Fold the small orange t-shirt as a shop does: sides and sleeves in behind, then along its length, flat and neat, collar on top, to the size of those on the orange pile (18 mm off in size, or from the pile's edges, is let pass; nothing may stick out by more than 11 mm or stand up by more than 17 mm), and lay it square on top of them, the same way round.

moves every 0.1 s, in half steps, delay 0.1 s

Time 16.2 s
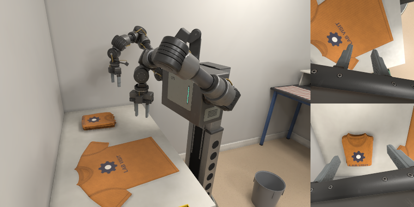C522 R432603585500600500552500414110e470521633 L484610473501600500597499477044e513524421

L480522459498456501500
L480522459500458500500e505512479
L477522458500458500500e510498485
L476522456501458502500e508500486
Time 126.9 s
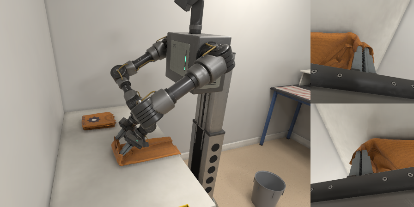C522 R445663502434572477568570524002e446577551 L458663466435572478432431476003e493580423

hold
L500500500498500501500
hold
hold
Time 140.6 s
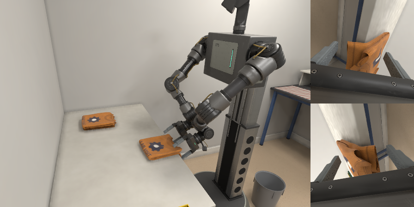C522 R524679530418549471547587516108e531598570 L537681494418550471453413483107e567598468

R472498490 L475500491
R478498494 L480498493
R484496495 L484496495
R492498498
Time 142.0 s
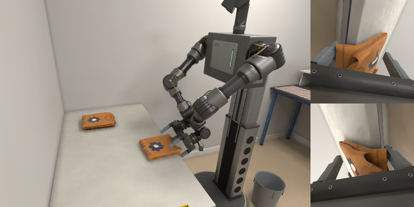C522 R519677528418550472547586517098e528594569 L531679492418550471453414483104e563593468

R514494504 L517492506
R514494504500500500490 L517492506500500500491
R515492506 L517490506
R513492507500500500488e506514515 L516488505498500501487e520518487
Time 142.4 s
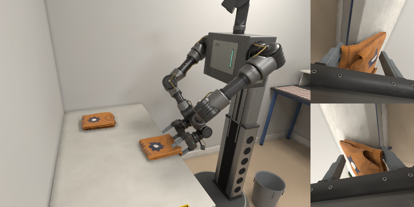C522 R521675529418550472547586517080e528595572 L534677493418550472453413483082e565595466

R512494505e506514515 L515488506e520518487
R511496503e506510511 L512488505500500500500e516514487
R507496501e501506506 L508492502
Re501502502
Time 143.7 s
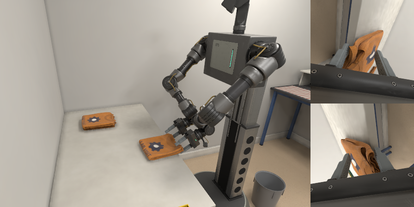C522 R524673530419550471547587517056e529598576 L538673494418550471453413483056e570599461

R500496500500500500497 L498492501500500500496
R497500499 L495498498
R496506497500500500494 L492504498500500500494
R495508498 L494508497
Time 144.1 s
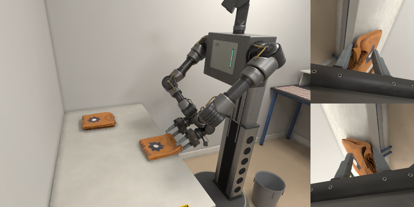C522 R524672530419550471547587517046e528598577 L538672494418550471453413483046e570599460

R496508497500500500491 L495510498500500500492
R497508499 L500512500
R503510501500500500493 L503510501500500500492
R504510503 L505510502
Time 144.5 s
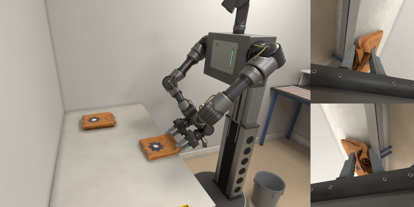C522 R524674530419550471547587517031e529597574 L536674494418550471453413483032e568598462

R505508502500500500492 L505510502500500500493
R505508502 L505510502
R505508502500500500494 L504508503500500500494
R505508502 L504506503
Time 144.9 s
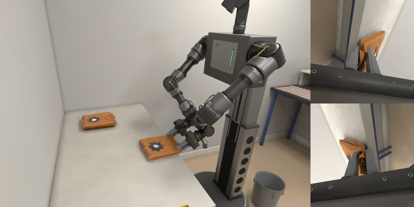C522 R524676530418550471547587517016e530597573 L537676494418550471453413483017e568598464

R503506501500500500494 L504506503500500500494
R503504501500500500494 L504506500500500500494
R503504501
hold
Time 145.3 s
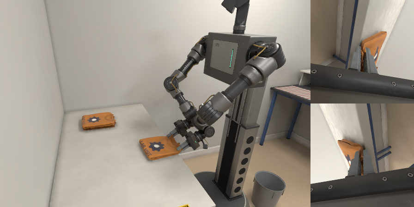C522 R525677530418550470547587517006e530598572 L538677494418550471453413483008e568599465

hold
hold
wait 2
Le494494494
hold
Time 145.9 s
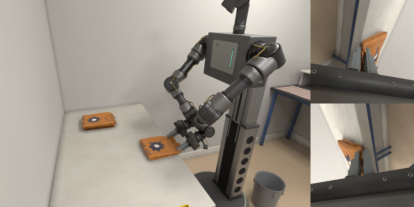C522 R525677530418549470547587517007e531598572 L538677494418550471453413483008e569599465

L500502500e490488490
R500500500 L500500500e490488490
R500492500501500497500 L500490500501500497500e494488481
R500484500502500495500 L500482500500498496500e501492477
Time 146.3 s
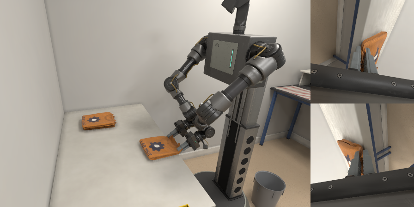C522 R525677530418549470547587517007e531598572 L538677494418549471453413483008e567597464

R498476501 L499476498500498496500e503494473
R497474499503500496500 L497474499500500496500e503494473
R496470497 L497472499503500496500e504494470
R495468498501500497500 L496470500503500496500
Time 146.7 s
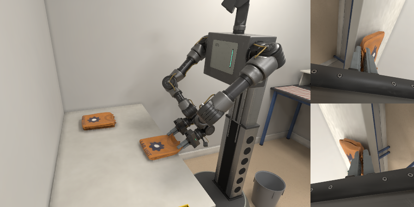C522 R525673530420552471549585518006e528597576 L538673494420552470451415483008e567596458

R493468499500500496500 L494468497503500496500
R492466498502500495500 L492464498
R492464498 L491462496501500497500
R491462496503500496500 L489462497502500495500
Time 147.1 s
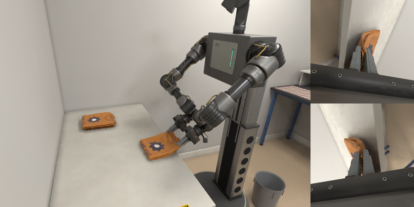C522 R524667530421555472552584518006e525597583 L537667494421554471449416482008e568594452

R489462497502500495500e494506540 L488462495502500495500
R485460494502500495500 L485460494502500495500
R484460495502500495500 L484460495502500495500
R483460494 L482460496502500495500
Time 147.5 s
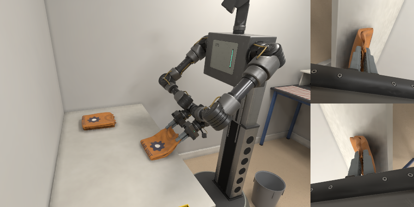C522 R522660529423558473555581519006e524598591 L535660493423557472446418481008e571594445

R481460494502500495500 L483460494502500495500
R480456493502500495500 L482458492502500495500
R477456492502500495500 L478458494503500496500
R477460492502500495500 L476460493504500495500
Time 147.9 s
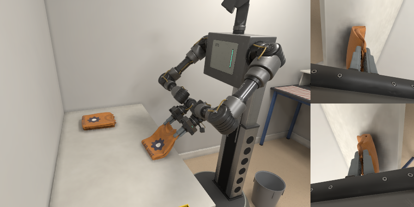C522 R518651528425561473558579521006e524599599 L531651492426561472443421480008e576595438

R472460490502500495500 L472460490503500494500
R469462490502500495500 L469462490502502495500
R468462488502500495500 L469464490502502495500
R468462488502500495500 L469462490502500495500
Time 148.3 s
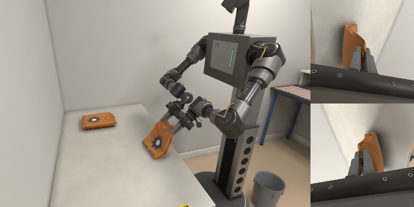C522 R513644526428565474561576522006e527602604 L526644490428565474439424478008e582597434

R469464490502500495500 L468462488502500495500
R471464489502498495500 L469462490502500495500
R469464490502498495500 L469464490503500496500
R468464488502500495500 L469466490503500496500
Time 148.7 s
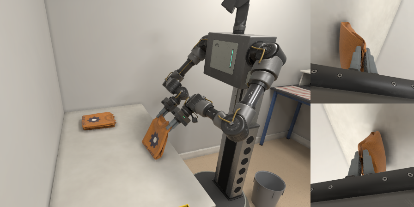C522 R506637524431568475564573523006e533607606 L519636488431568475436426478008e589603436

R469466490 L466466489503500496500
R469468490503500496500 L469468490502500495500
R469468490503500496500 L471468489502500495500
R472470490502500495500 L472468490502500495500
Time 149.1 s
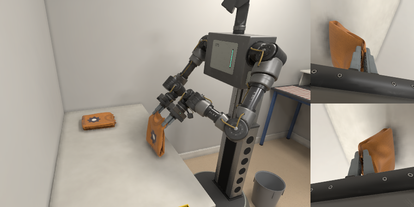C522 R500630522433571476566571524006e541613602 L513630486433571476434429476008e594610443

R472470490502500495500 L472470490502500495500
R475472491 L475472491
R480468493501500497500 L480470493501500497500
R486468496503500496500 L485468494501500497500
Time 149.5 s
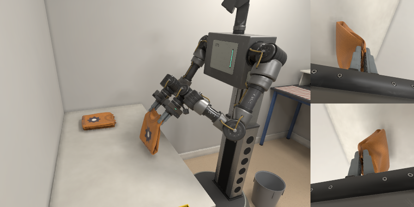C522 R494624520436574477569568525006e548616593 L507624484436573477431432475008e595614453

R491468496 L491468496502500495500
R492468498501502497500 L492468498
R492470498501502497500 L492470498501498497500
R492474498503500496500 L492474498501498497500
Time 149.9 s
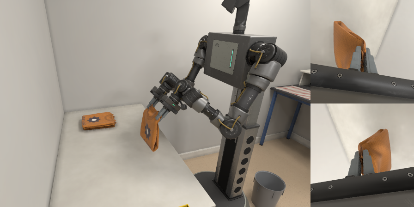C522 R492618519438575477571566525006e553617584 L505618483438575478429434475008e594616463

R491476496 L492476498
R494480497501500497500e499494482 L494480497501500497500
R497488499e497496495
R500494500e497500499 L498494501
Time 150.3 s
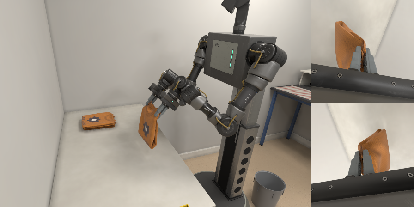C522 R490614518440577478572564526006e555616577 L503614482440577478428436474008e591616468

Re497500499
hold
hold
hold
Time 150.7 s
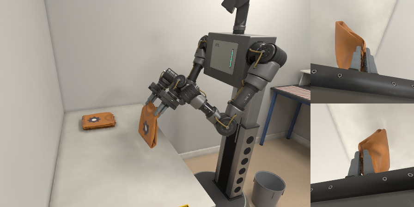C522 R490613518440577478573564526006e555616577 L503613482440577478428436474008e590616469

hold
B500500498
B501500491
B502500481
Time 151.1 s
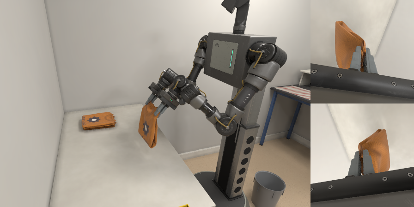C522 R490613519440577478573564526006e555616577 L503613483440577478428436474008e590616469

B503500472
R497500504 B504500464
R498500505 L499500503 B505500455
L499500503 B506500447
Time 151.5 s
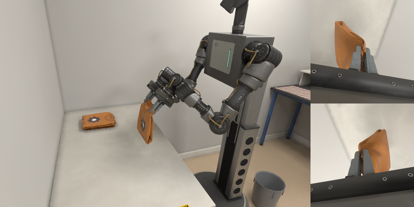C522 R487613531438577484575564519006e556616582 L496613494438577484426436481008e584616471

B507500440
B507500433
L499500503 B508499428
R501500502 B508499424
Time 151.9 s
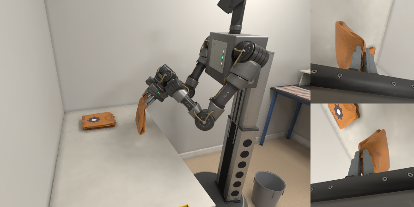C522 R483613557436577495577564505006e561616594 L486613518436577495423436494008e569615480

R501500502500502500500 B509499420
R501500502 B509499419
L503498501500502500500 B509499417
B509499416
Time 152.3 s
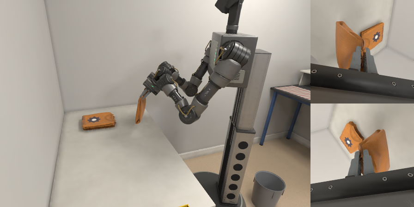C522 R486613590437577511576564487006e570616608 L480613552437577510424436513008e551615495

B509499415
L501500502 B509499418
B509499421
B509499425
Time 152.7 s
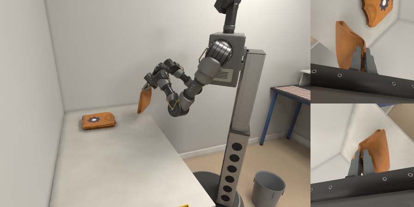C522 R497613623442577526570564469006e583616620 L482613588441577526430436531008e537616515

B508499429
L501498497 B507499435
B506499440
B505499449
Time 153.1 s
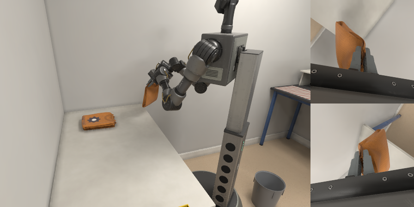C522 R512613648448577537562564455006e596616627 L490613617448577537438436545008e529616535

B505499456
L498500496 B504500464
B503500472
R498498496 B502500482
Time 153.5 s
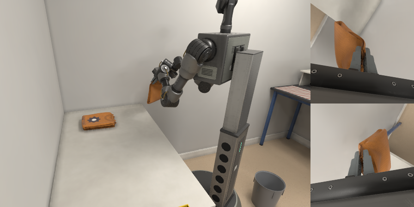C522 R524613661453577543556564448006e605616631 L498613633453577543444436552008e527616548

R498498496 B501500491
L500500496 B502500501
B507500512
L499500498 B514500524
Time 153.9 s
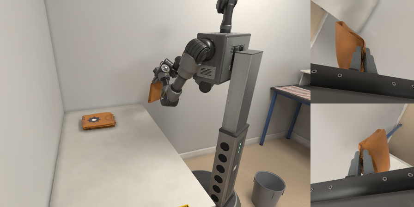C522 R525613663454577544555564447006e607616631 L499613635454577544445436553008e526616551

R496502500500498500500 B521500537
L492502502 B527501548
R493502499 L493502499500498500500 B532501558
B537502565
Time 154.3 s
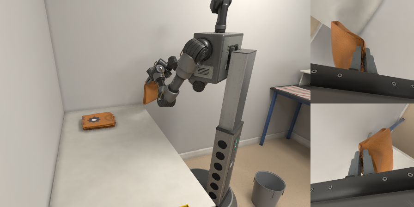C522 R506613659449577538561564454006e594616636 L483613628449577539439436547008e521616548

B540503571
B544503578
B547504581
L497502499 B548504582
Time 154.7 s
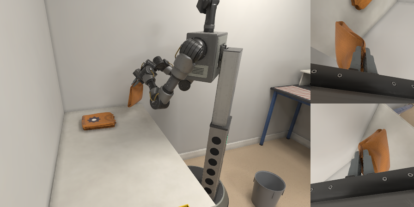C522 R472613645442577527569564467006e564616641 L456613610442577527431436533008e509616540

R499500498 B548504584
B547504580
B546504578
B544504573
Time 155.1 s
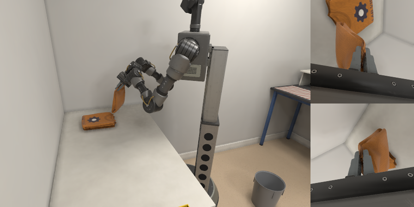C522 R438613620437577512575564485006e528616639 L430613583437577512425436515008e499616527

B539503565
B534503556
B530502549
L505496502 B524502539
